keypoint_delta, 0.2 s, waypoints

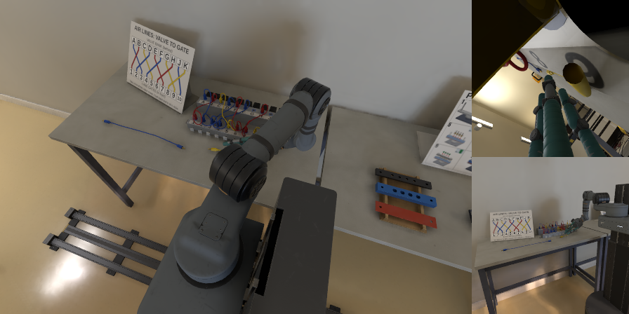R -30 752 577, -92 37 15, 36 93 -6, 30. Base. Camera 796, 0 82 57, 100 0 0

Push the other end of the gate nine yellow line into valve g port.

R469504512499504494501504494 B500500500
